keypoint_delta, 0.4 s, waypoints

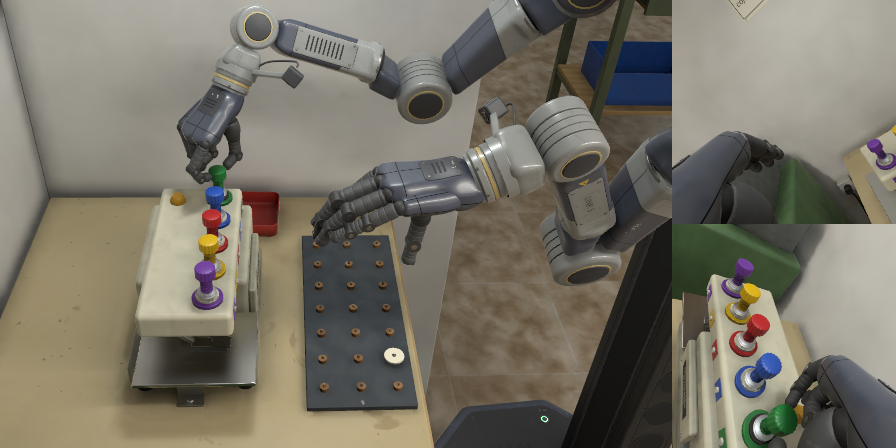R -164 674 975, 0 100 0, -60 0 -80, 19, tips 17 23 107, 17 68 109, 6 45 63, -10 43 56, -22 42 51. L 54 523 641, -47 88 -7, 87 47 13, 96, tips 15 12 123, 21 -106 124, 4 -106 125, -13 -107 122, -28 -104 102. Base. Camera 1661, 2 62 79, 100 -4 0

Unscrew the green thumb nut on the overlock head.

R501500499519500479481500525t500500499i500502499m500499510r500498507l501498507 L500500500501500500501500500 B500500500
